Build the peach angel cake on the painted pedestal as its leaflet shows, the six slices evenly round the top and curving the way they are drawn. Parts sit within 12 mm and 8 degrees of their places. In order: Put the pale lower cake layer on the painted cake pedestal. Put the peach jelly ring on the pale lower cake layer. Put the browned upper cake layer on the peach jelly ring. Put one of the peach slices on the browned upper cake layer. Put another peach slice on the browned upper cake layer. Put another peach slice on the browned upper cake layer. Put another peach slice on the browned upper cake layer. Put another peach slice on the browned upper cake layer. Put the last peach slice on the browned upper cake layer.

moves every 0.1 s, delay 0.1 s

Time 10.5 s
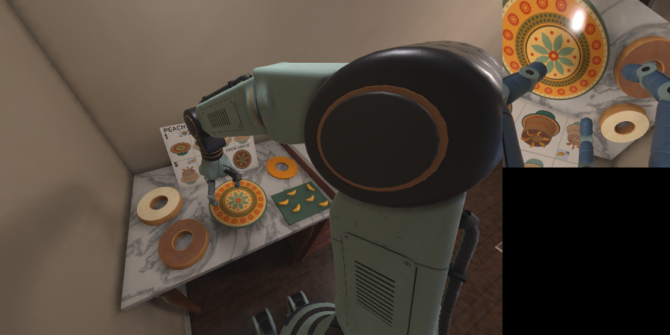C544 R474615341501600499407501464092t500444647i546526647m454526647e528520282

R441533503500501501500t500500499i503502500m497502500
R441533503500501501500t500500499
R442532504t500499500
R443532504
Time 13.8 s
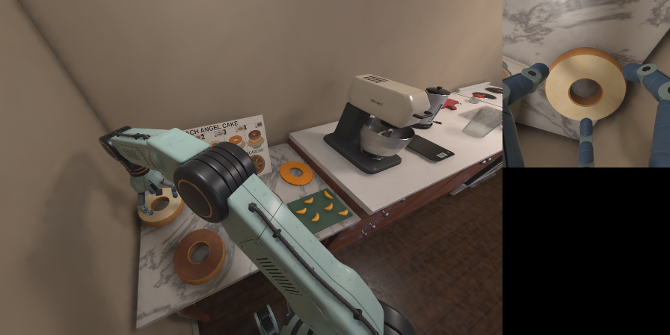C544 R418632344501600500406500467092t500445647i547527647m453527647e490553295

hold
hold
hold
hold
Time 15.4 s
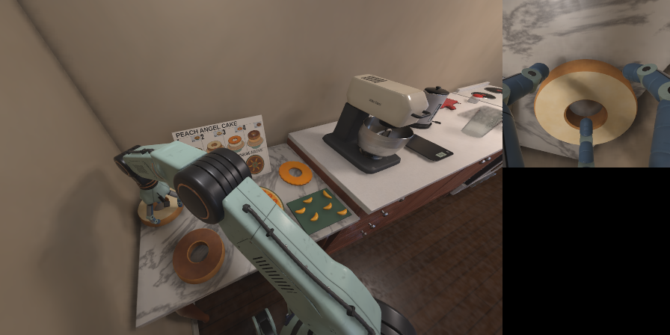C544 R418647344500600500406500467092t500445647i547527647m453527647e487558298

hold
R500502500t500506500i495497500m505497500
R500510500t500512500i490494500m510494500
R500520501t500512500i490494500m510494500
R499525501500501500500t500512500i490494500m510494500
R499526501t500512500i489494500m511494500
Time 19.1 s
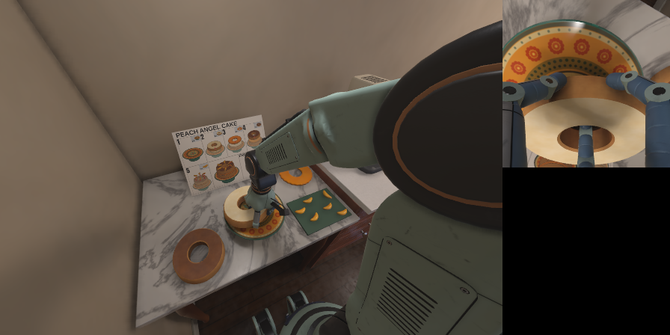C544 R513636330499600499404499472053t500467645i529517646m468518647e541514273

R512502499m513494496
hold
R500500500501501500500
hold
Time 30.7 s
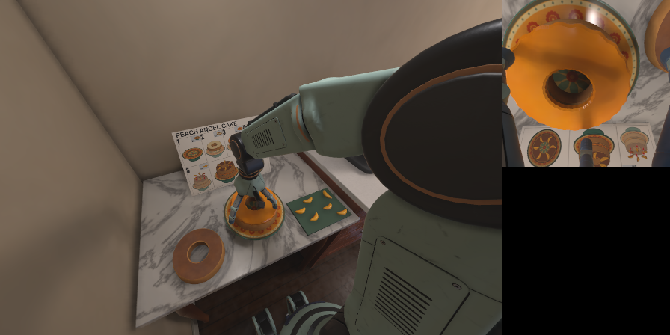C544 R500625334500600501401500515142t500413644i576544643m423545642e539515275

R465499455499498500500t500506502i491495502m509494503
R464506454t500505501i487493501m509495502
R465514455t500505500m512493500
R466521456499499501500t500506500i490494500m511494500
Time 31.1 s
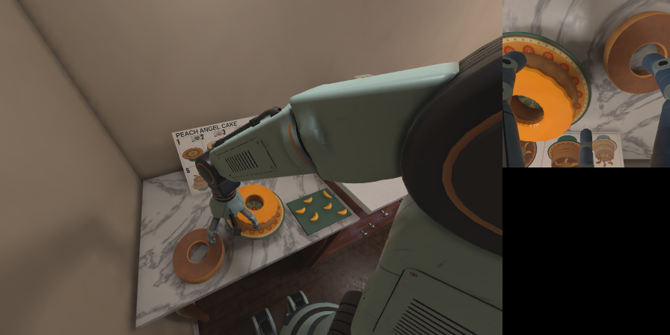C544 R485626315501600501401501513135t500422647i562536647m434538647e540513269

R468528458499498501500t500510500i490494500m510494500
R470532461t500510500i491495500m510494500
R473533466499499501500t500509500i496497500m504498500
R478531471499499501500t500508500i497498500m504498500
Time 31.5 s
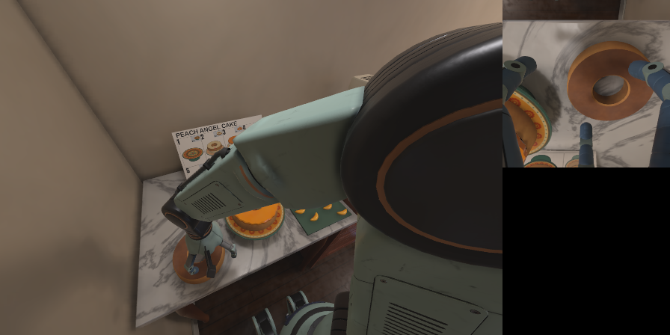C544 R471638297501600501401501511109t500433647i551530647m447530647e531515271

R485526479t500508500m503498500
R490519487499499501500t500498500i497498500
R495510494t500501500i492495500m509495500
R499503498t500503500i499500500m501500500
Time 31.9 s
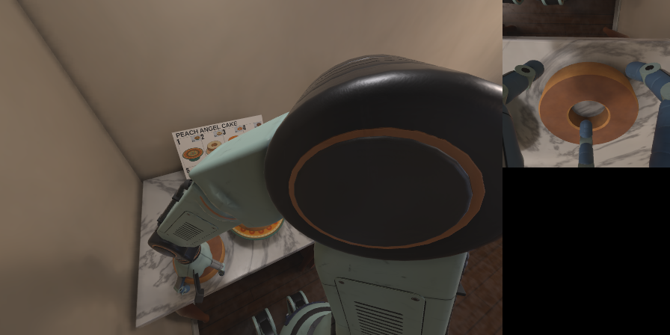C544 R465648289500600500400500510101t500438647i549528647m450529647e520519273

R500501499500500500500t500505500i497499500m503498500
R500500500t500504500i504502500m497502500
hold
hold
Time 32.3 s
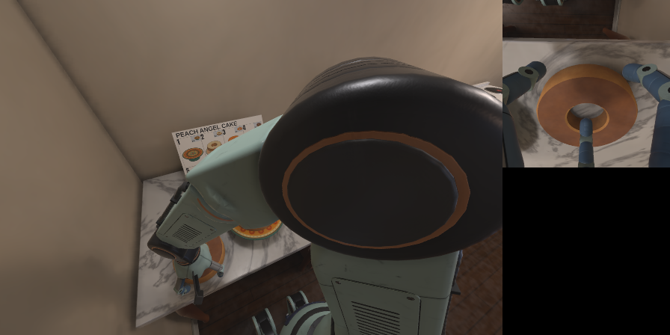C544 R465648289500600500400500510095t500442647i547527647m453527647e519519273

hold
R499509501t500512500i490494500m510494500
R498519502
R497523503t500511500i490494500m510494500
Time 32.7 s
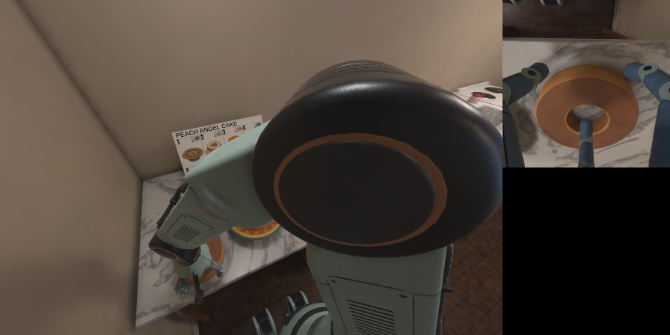C544 R464650290500600500400500510088t500448647i545526647m455526647e518520274

R498521503t500511500i489494500m510494500
R499517501t500511500i489494500m510494500
R500512500t500512500i489494500m511494500
Rt500512500i489494500m504498500
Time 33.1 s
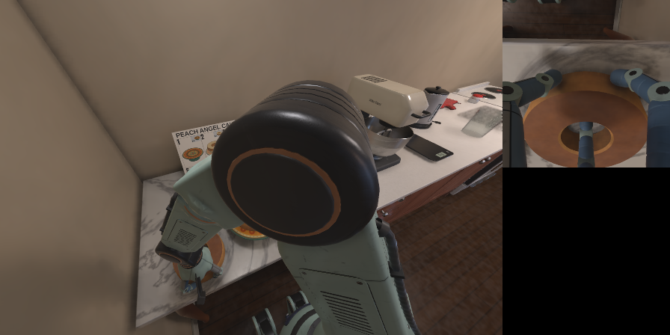C544 R464659290500600500400500510060t500462647i533519647m466519647e511524277

Rt500503499i498499499m504498499
Rt500505497i494497497m509494497
Rt500508496i490495495m515490495
R500501500
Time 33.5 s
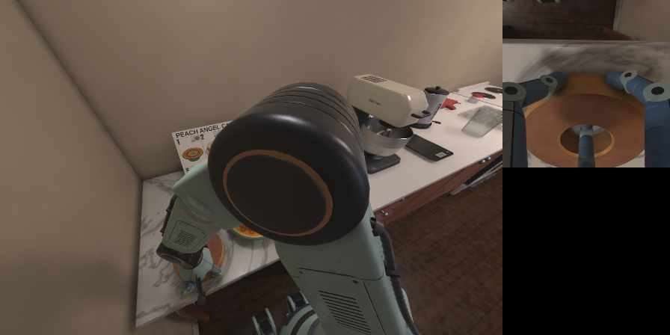C544 R464659290500600500400500510055t500465646i529516646m467519647e511525277

Rm513492496
Ri491497497
hold
R500499500
R500491500
R500480500
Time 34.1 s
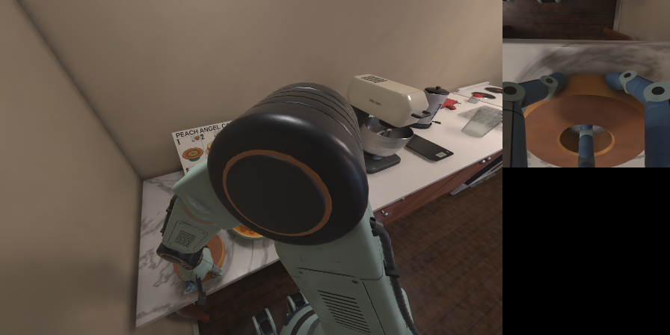C544 R464659290500600500400500510052t500466646i528516645m468518646e511525277

R502468502
R505457504500501500500
R511452507
R516450511500501500500
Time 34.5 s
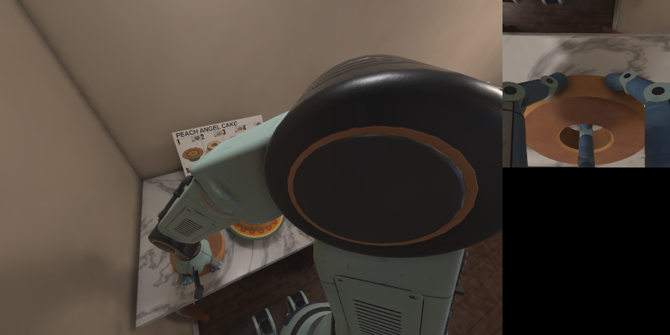C544 R465644291500600500401500511052t500467646i528516645m469518646e520519273

R522453517500501500500
R527457522500501500500
R533465526i492497498m511492496
R537473529501502499500
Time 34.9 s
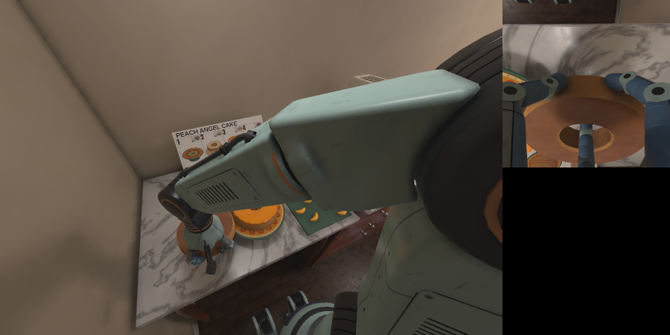C544 R476624299499600499401499512051t500467646i527516645m469518646e538513267

R541482531501502499500
R543489534
R544497534501501499500
R544504534
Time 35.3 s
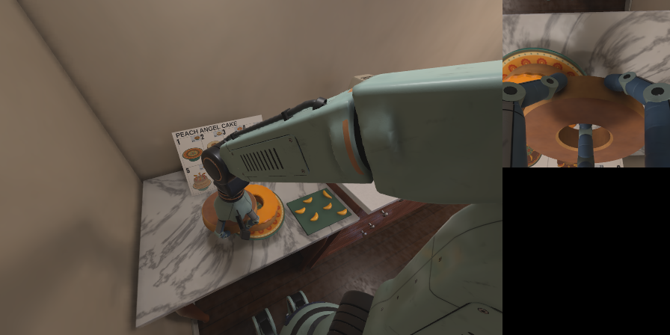C544 R494617313499600499401499514050t500467646i527516645m469517646e548511261

R540510531501501499500m512494496
R535516527i494497499
R524519519501501499500
R514520510
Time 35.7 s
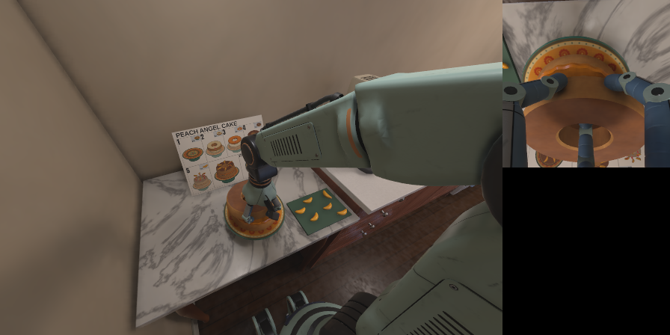C544 R510622325499600499401499515050t500468645i527516645m470517646e547511262

R505517504i493496498
R501512502t500505499
R500506500
Rm510494497
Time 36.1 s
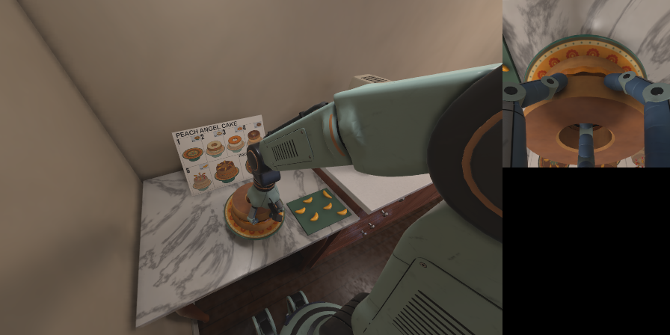C544 R512629327500600500401500516049t500468646i527516645m470517646e544512267

R501500500
hold
Ri493497498m509494497
Rt500498502i500501502m502498501
R500500500t500483505i516510505m486508505
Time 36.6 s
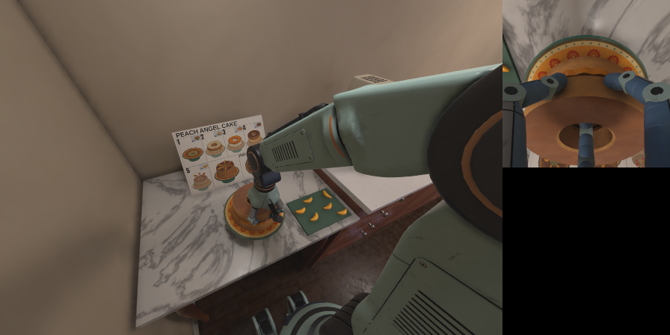C544 R512629327500600500401500516049t500467646i527515645m471517646e544512267

Rt500462504i533520504m468518504
Rt500458500i539522500m462522500
Rt500468496i527516497m473516497
Rt500484496i516509496m484510496
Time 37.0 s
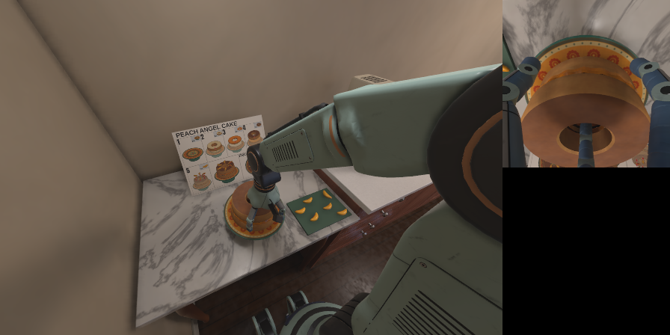C544 R512629327500600500401500516124t500429650i560535650m440535650e544512267

Rt500495498
Rt500498499
Rt500498499i502501499
hold
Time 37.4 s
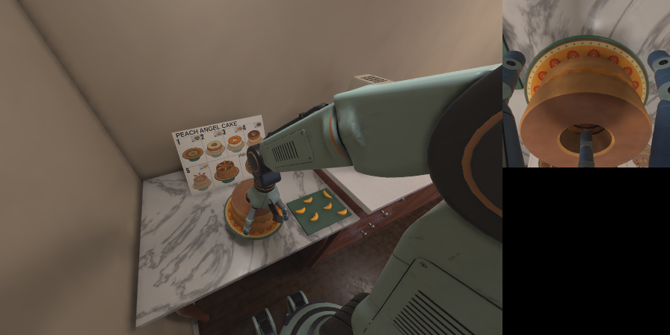C544 R512629327500600500401500516142t500419647i570541647m429541647e544512267

R500499500t500505500i496497499m505497499
R500490500t500513501i490494500m510494500
R500480500t500513500
R504473499500502500500t500510500i490495500m509494500
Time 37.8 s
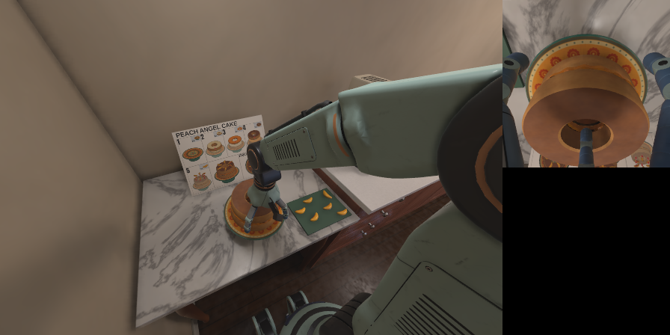C544 R512626327500600500401500516131t500427647i564537647m436537647e545512265

R511471498500506500500t500506500i491495500m509494500
R526478496500516500500t500504500i491495500m509495500
R540489494500525500500t500505500i491494500m509495500
R549500495499530500500t500506500i490494500m509495500
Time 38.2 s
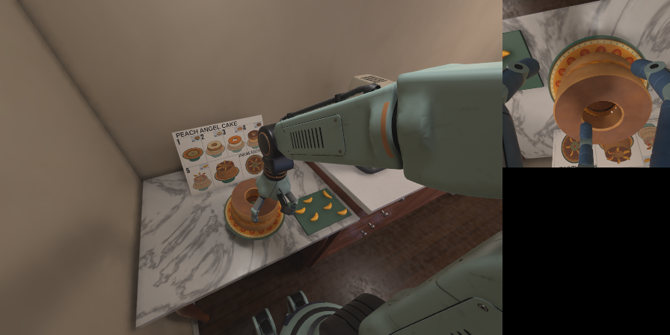C544 R520616326500600500405499532109t500435647i553531647m447531647e549511257

R554507498499533499500t500507500i490494500m509495500
R554513501500534499500t500508500i490494500m509495500
R554517503500535499500t500508500i490494497m510494499
R553520506500535499500t500508500i490494493m510494495
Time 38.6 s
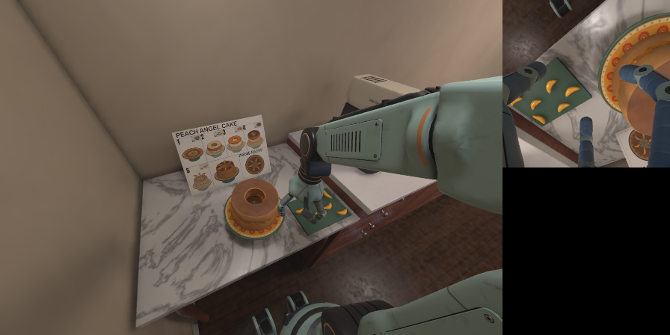C544 R543619325499600500432499573087t500444647i542524647m457525647e548510251

R552523508500534498500t500508500i490494489m510494491
R551526509499534498500t500508500i491495489m511494487
R549527511500534499500t500511493i496498494m504498494
R548529514500534499500t500512490i497499496m503498494
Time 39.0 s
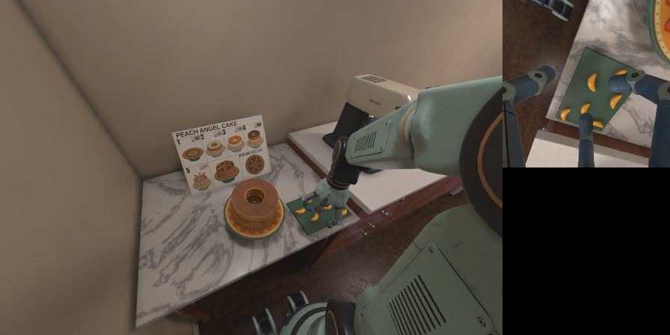C544 R565629328499600500476500597060t500454647i529517635m470517636e546511262

R547530515500534498500t500512487m501499497
R545531516500534498500t500508495i497498497m503498497
R543532518500534499500t500504502i494496497m506497497
R540532519500533499500t500499503i500499500m501500500
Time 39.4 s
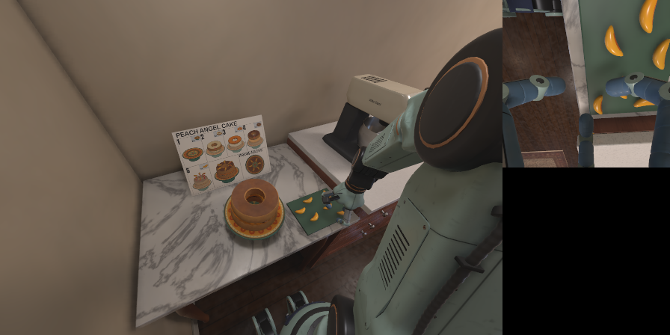C544 R585642335499600499527501596047t500467636i527515632m473516633e554516280

R535529518501530499500t500501496i502501501m499501500
R527524515501521499500t500501497i499500500m501499500
R519518512500512499500t500501496i502501500m498501500
R510510506i501501500
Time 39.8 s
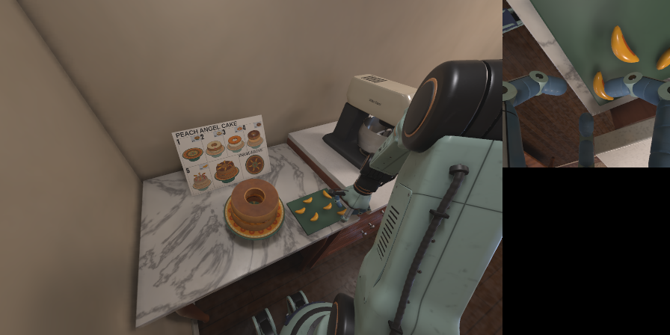C544 R599653342499600500560501580045t500468635i526515632m474515632e565523295

R503504502501501499500t500500498
hold
hold
R501500505500505500500
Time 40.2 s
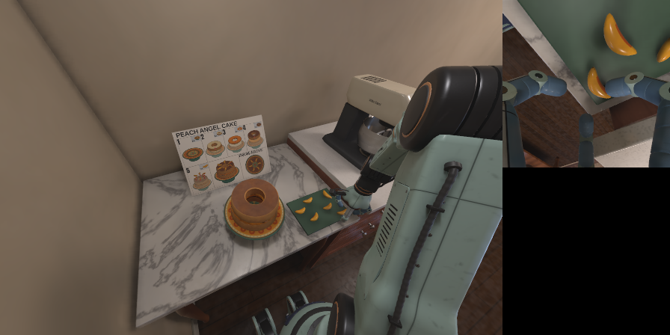C544 R601654343500600500562500578047t500468633i527516632m472516632e567525298

R502500508500510500500
R501500506500507500500
hold
hold
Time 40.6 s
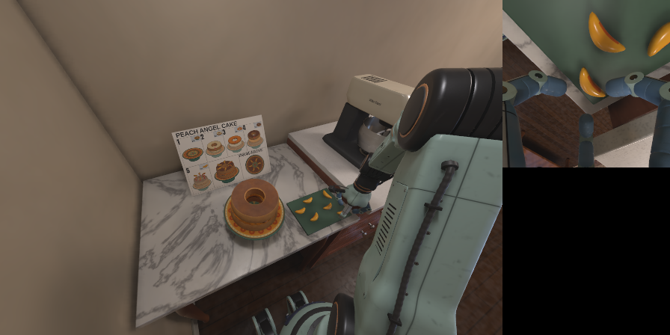C544 R601654345500600500569500572047t500468633i527516632m472516632e567526299

hold
R500513500t500511500i490494501m510494501
R500525500
R500520500t500511500i490494500m510494500
R500509500t500511499i489494499m511494499
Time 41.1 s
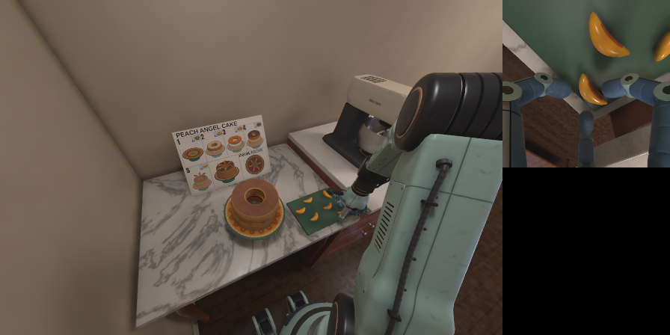C544 R601660345500600500569500572033t500476633i521512633m478513633e569529302

Rt500509499i495497499m505497499
R500501500500501500500t500499500i499500500m501500500
Rt500497498i497498497m502498497
hold
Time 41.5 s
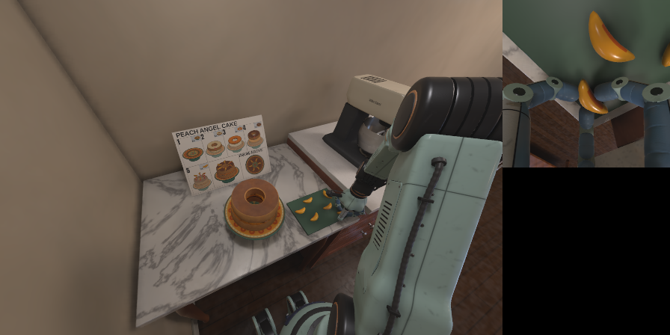C544 R601662345500600500570500572020t500483633i516509633m484510633e570530304

Rm502499498
Ri498499499
R500498499m502500500
R498489499
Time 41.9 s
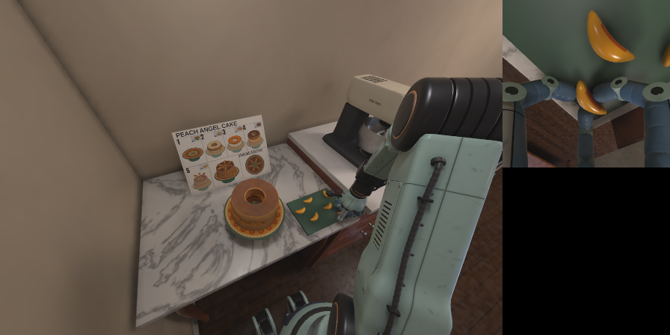C544 R601662345500600500570500572021t500480631i515508632m484508632e570530304

R494477499
R482467498
R469460497500499500500
R457459496
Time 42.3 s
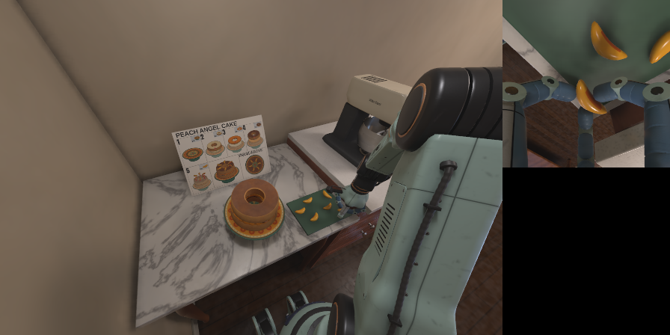C544 R597653344500600500570500572021t500480631i515508632m484508632e565525297

R449462495
R443465495499499500500
R441468495
R440471494i499499499
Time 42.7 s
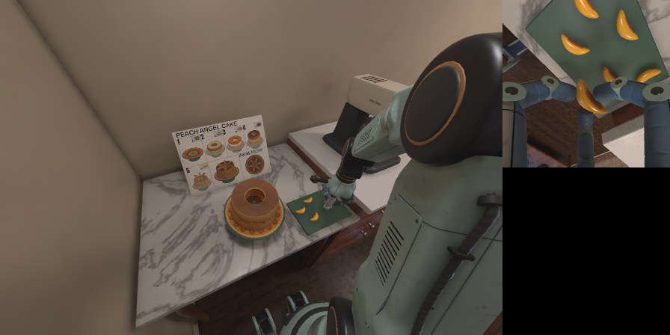C544 R576636343501600500569499573021t500480631i515508632m484508632e552516282

R438474494
R436478494500499501500
R436481494
R435483494499499502500
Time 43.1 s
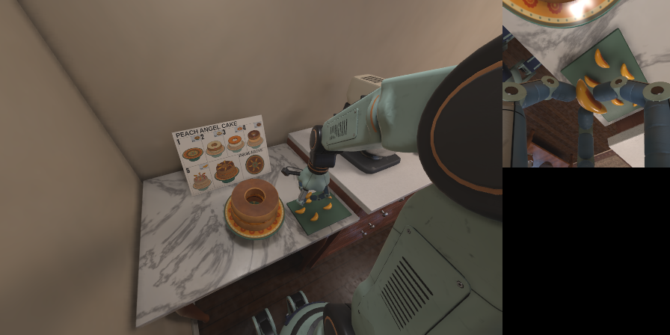C544 R550625340502600501568498573021t500480631i516508632m484508632e546513269

R434486494
R433490495
R433494494500499501500m501499499
R435499494t500500501
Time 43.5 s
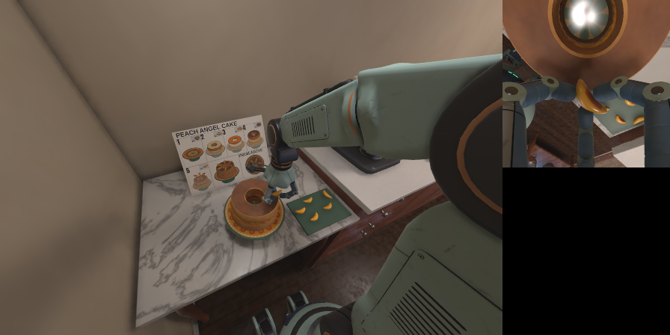C544 R521619338501600500567499574021t500480631i516508632m485508632e545512267

R440504494
R453510496
R469513498
R484514499t500500499
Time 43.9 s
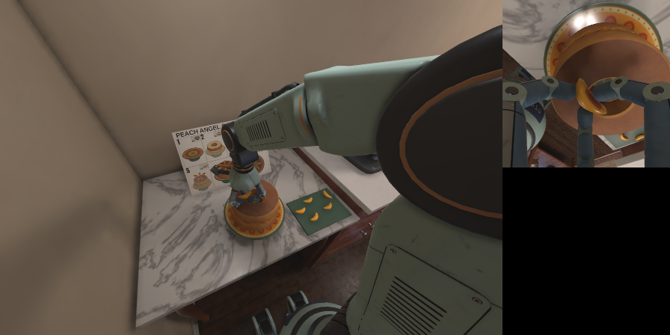C544 R497620335501600500567499574021t500479632i516508632m484507632e539514273

R494512499
R499507500
R500502500i497500499m502500499
hold
